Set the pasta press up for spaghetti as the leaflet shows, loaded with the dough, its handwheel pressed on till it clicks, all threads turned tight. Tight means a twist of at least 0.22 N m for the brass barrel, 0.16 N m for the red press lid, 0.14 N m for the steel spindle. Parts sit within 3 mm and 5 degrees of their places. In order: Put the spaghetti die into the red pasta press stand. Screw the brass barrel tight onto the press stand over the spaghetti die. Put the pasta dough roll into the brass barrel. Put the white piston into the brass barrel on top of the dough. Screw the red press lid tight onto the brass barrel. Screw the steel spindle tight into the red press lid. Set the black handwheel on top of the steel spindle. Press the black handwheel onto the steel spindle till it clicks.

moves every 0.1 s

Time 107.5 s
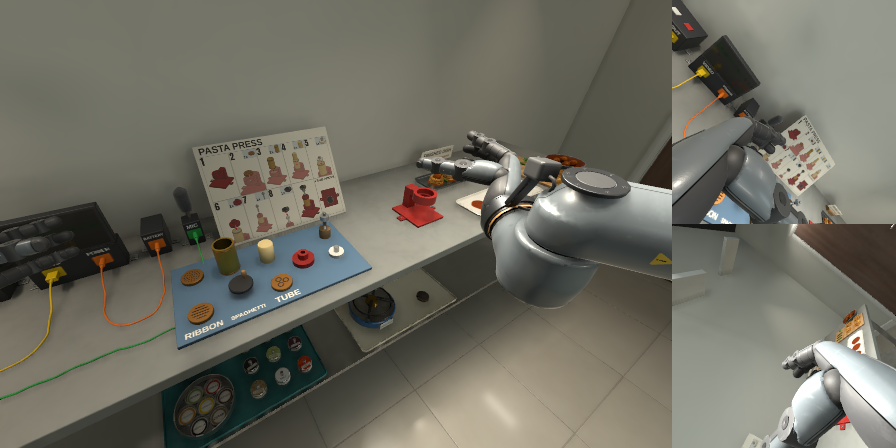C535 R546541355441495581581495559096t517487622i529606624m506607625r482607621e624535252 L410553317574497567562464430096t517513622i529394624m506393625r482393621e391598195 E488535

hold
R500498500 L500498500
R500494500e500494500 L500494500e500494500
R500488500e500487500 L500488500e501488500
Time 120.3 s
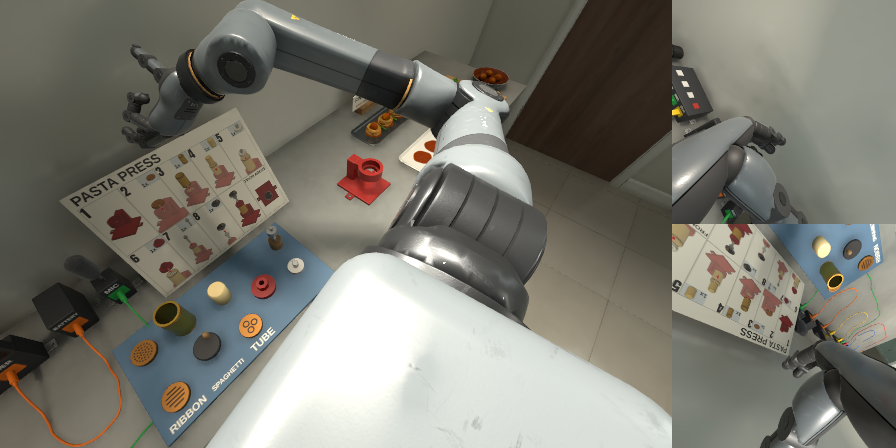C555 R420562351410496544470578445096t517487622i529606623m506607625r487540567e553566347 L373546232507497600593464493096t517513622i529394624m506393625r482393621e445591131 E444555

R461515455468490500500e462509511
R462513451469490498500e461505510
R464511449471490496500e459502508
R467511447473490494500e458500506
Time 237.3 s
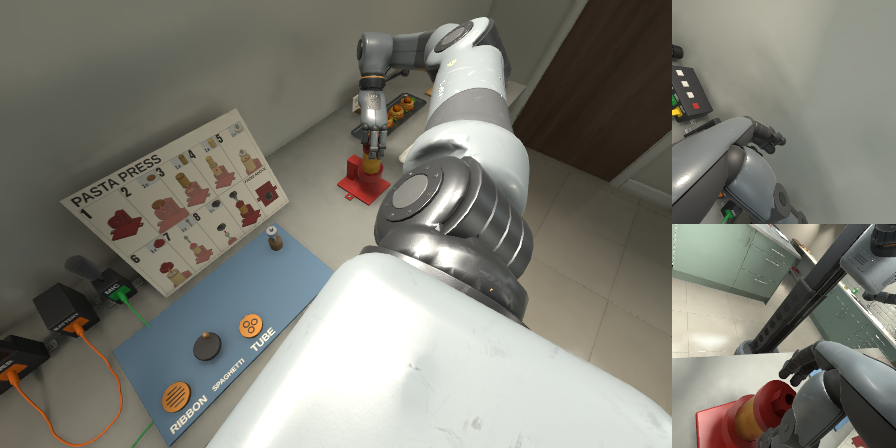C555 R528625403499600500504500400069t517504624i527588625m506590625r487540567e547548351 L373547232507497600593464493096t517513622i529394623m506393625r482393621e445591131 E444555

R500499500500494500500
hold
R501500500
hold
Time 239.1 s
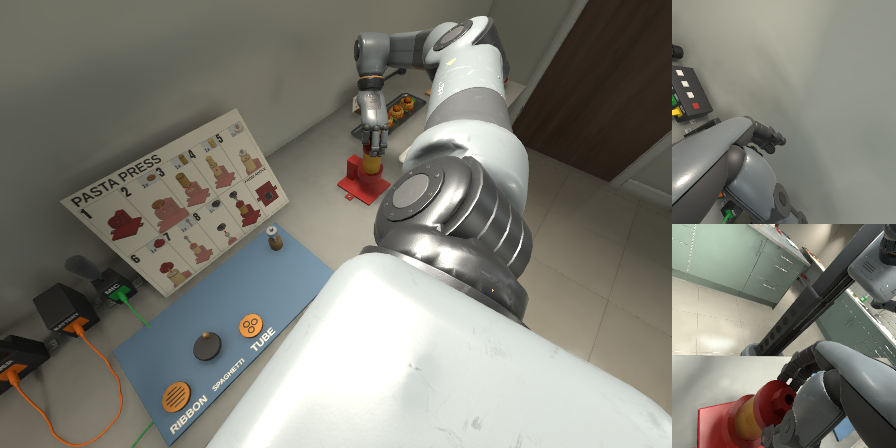C555 R528625403500600500508500400052t516510624i526579625m506578624r487540564e547548352 L373547232507497600593464493096t517513622i529394623m506393625r482393621e446591131 E444555

R500500500500511500500r500500497
R499500500500512500500t504517499m500489498r500500497
R499500501499513500500i499491499r500500497
R499500501499513500500
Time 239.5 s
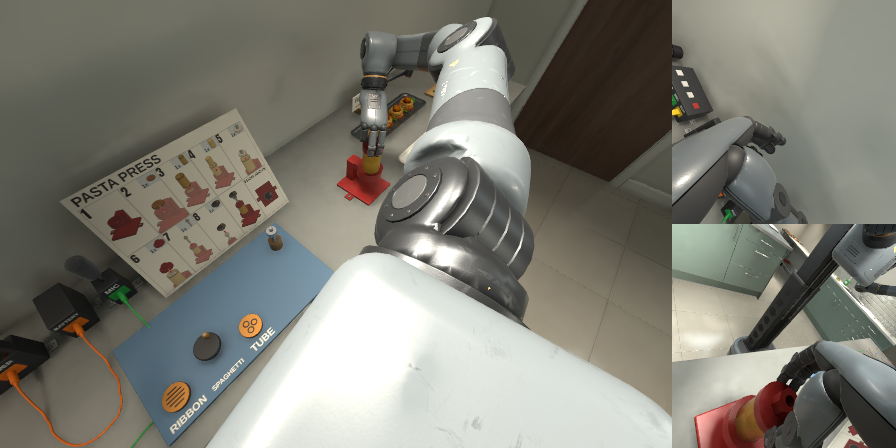C555 R528625403500600500491500400051t513510623i526577625m506578625r487540560e548549351 L373547232507497600593464493096t517513622i529394623m506393625r482393621e445591132 E444555

R500501501500510500500t507518499r500501498
hold
Rt508518499m500492498r500501498
hold
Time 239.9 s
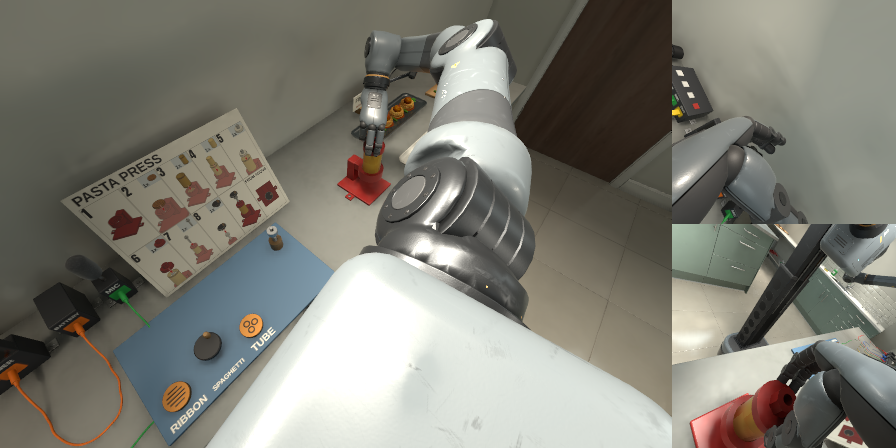C555 R527625403500600500483500401049t513510624i526577625m506576625r487541557e549549351 L373547232507497600593464493096t517513622i529394623m506393625r482393621e446591132 E444555

hold
Rt504509500i500496500m500496499
Rt499500500i500499500m500499500r500500501
Rt500499500i500501500m500501500
Rt500499500i500502500m500502500
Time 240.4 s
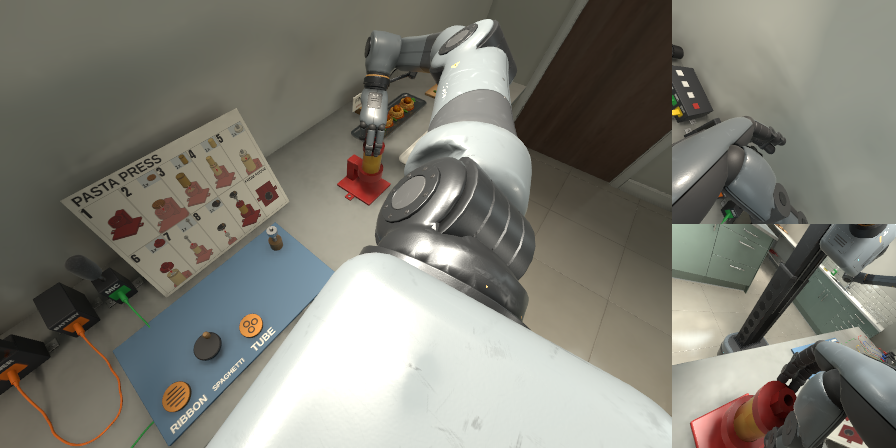C555 R528625403500600500483500402053t512508624i526578625m506578625r487541558e549549351 L373547232507497600593464493096t517513622i529394624m506393625r482393621e446591132 E444555

Rt501498500i500502500m500502500
Rt501497500i500503500m500502500
Rt502493500i501510500m500511500r500499503
Rt503493500i501515500m500515500r500499505
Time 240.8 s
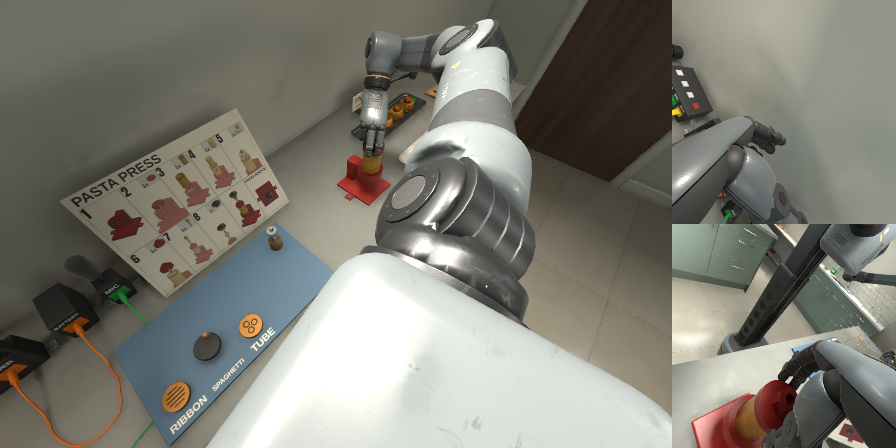C555 R528625403500600500482500402066t514504624i527586625m506586625r487541560e549549351 L373547232507497600593464493096t517513622i529394623m506393625r482393621e446591131 E444555

Rt503496500i501509500m500511500r500499506
Rt502499500m500503500r500500505
Ri500499500r500500504
Rt501501500
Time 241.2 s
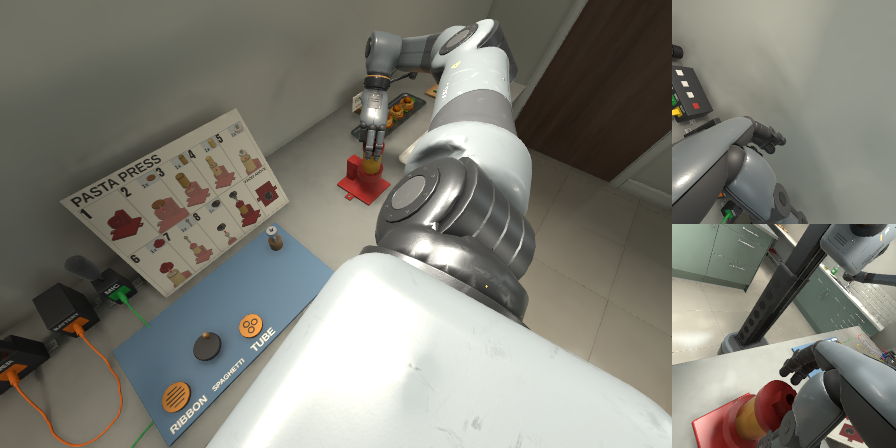C555 R528625403500600500482500402074t516501624i528592625m506592625r487540566e549549351 L373547232507497600593464493096t517513622i529394623m506393625r482393621e446591131 E444555

hold
hold
R500488500t500505500i500496500m500495500
R500476499t500510500i499490500m500489500
R500469498503501503500t500511500i499489500m500488500
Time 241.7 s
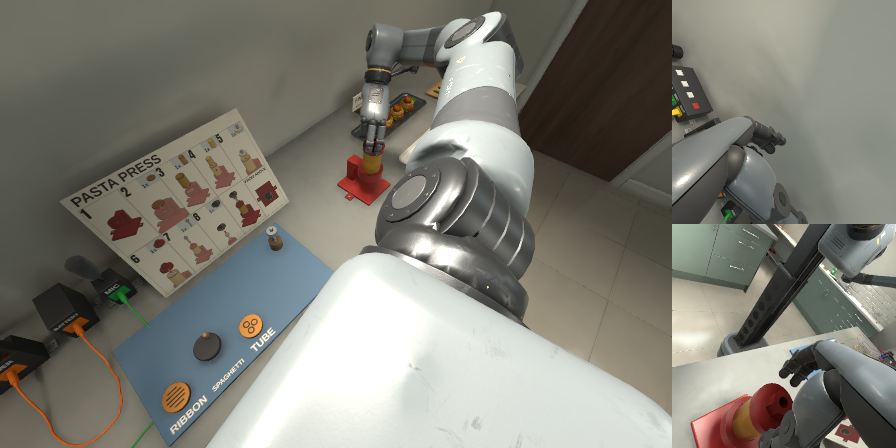C555 R528620403500600501482501402064t517506624i527587625m506587625r487540566e550546350 L373547232507497600593464493096t517513622i529394623m506393625r482393621e446591131 E444555

R500467497505500506500t500511500i499489500m500489500
R499469495509500509500t500502500i500499500m500498499
R495474492512500511500t500508499i500497499m500496498r500500498
R490478487512500512500t500501500i500497500m500498500r500500501
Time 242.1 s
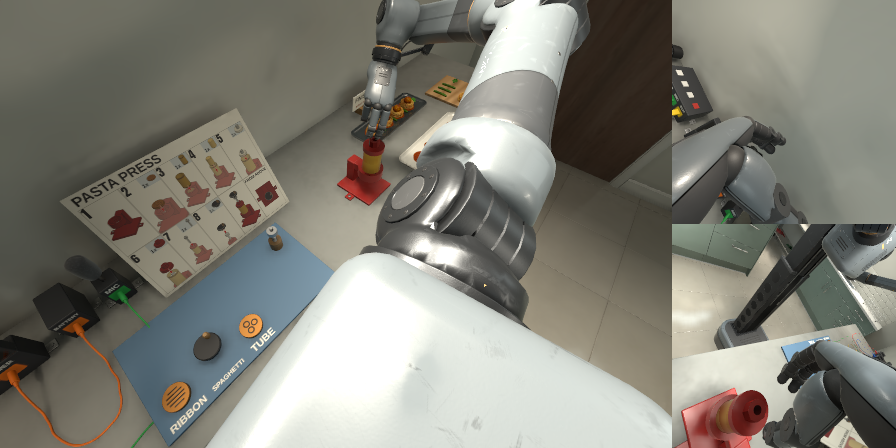C555 R526607401488598514481511402047t517515624i527579625m506578624r487540566e560531343 L373547232507497600593464493096t517513622i529394623m506393625r482393621e445591131 E444555

R485481483512500513500t500502500i500497500m500498500r500500501
R481485479513500514500t501508499i499494499m500494499r500500498
R478489476513500513500t500501500i500499500m500500501r500500501e517471469
R472493473513499513500t500498500m500501501r500500501e516479471
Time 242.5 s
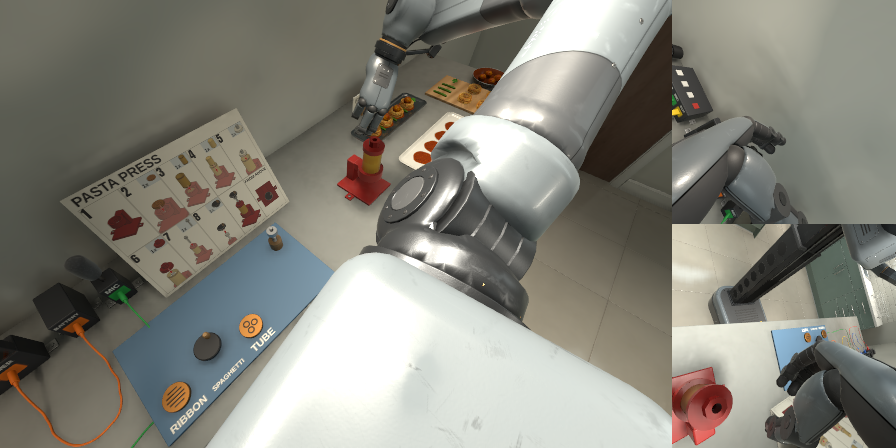C555 R518600393470590533478527406035t517521623i526574624m506573624r487540565e568516330 L373547232507497600593464493096t517513622i529394623m506393625r482393621e446591131 E444555

R467498470512499513500
R464504467510499511500t500498500i500501500
R462508466507499508500
R461512466
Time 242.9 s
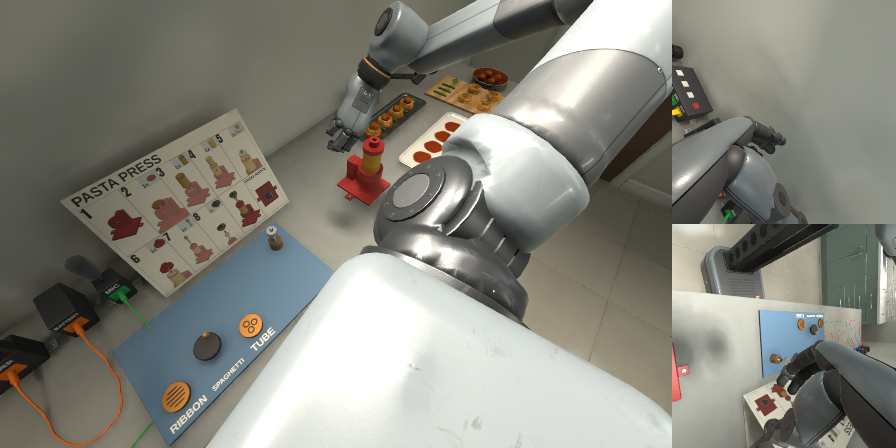C555 R501601380456577545474537411041t517518623i526576625m506576625r487540567e572511321 L373547232507497600593464493096t517513622i529394623m506393625r482393621e445591132 E444555

R461515468500500500500
R461518470497500497500
R462522471493499494500
R463524472490499491500
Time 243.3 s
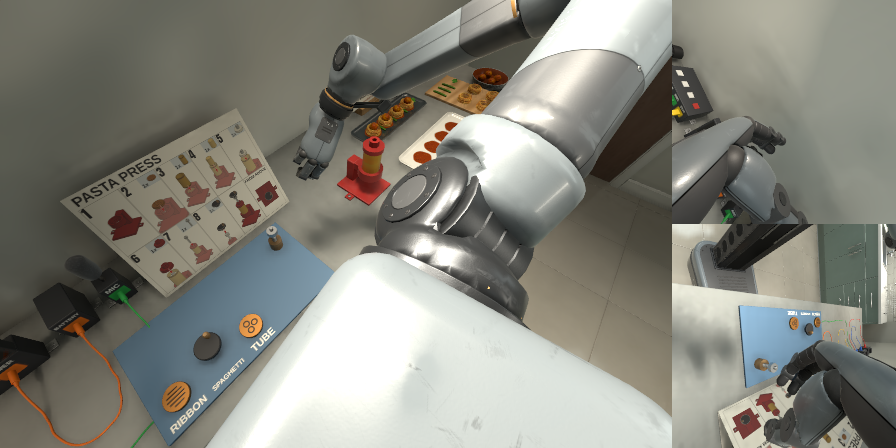C555 R485609366459581542476535409041t517518623i526576625m506576625r487540567e568514329 L373547232507497600593464493096t517513622i529394623m506393625r482393621e445591132 E444555

R464525474488500488500
R467526477487500487500
R471526481487500488500
R474526483487500488500
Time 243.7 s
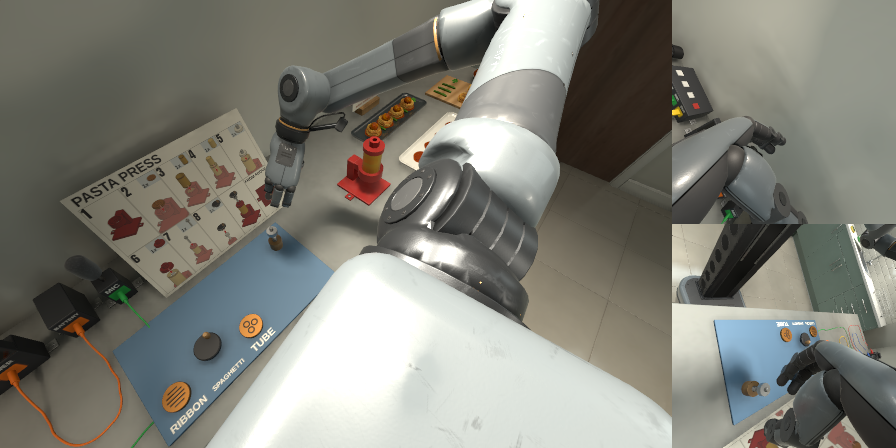C555 R471621355475593525481521404041t517518623i526576625m506576625r487540567e558533345 L373547232507497600593464493096t517513622i529394623m506393625r482393621e446591131 E444555

R476526484487500487500e464543523
R478528485488499487500
R481527488489499489500
R488524493491500491500
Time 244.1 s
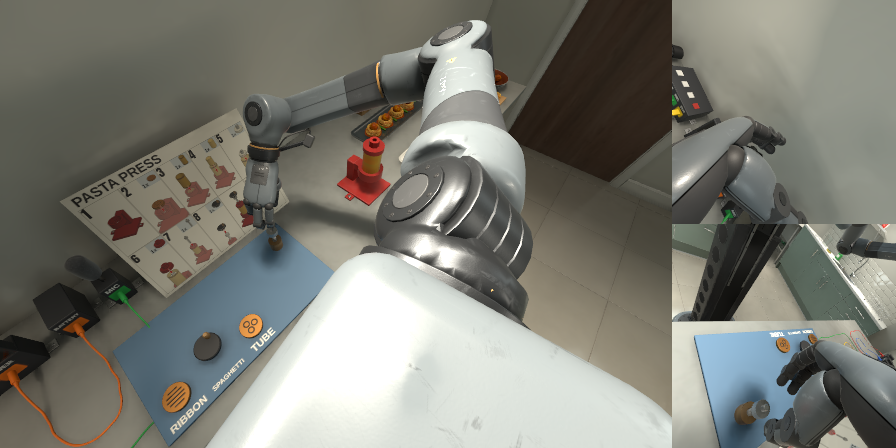C555 R462633348493600507485506401041t517518623i526576625m506576625r487540567e542551353 L373547232507497600593464493096t517513622i529394623m506393625r482393621e446591131 E444555

R494519497493500493500
R498510498
R500503499
hold
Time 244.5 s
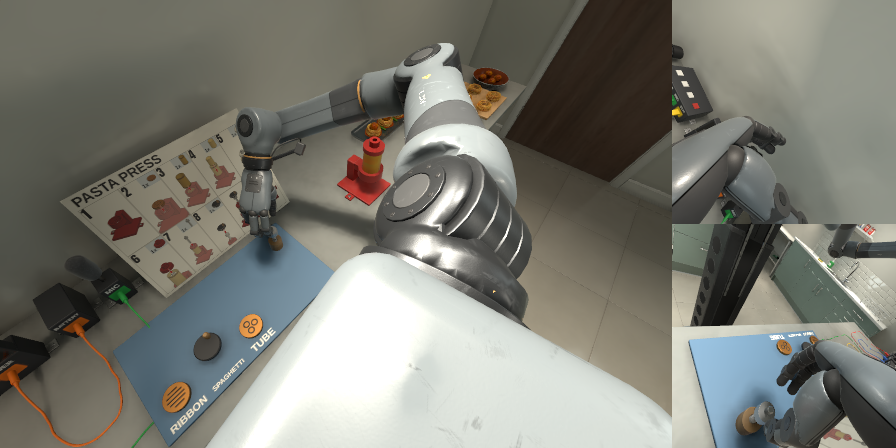C555 R460639347500600501485500401041t517518623i526576625m506576625r487540567e536556353 L373547232507497600593464493096t517513622i529394623m506393625r482393621e446591131 E444555

R500500500500500500500
hold
hold
R500508501500501500500t500503500i500497500m500497500
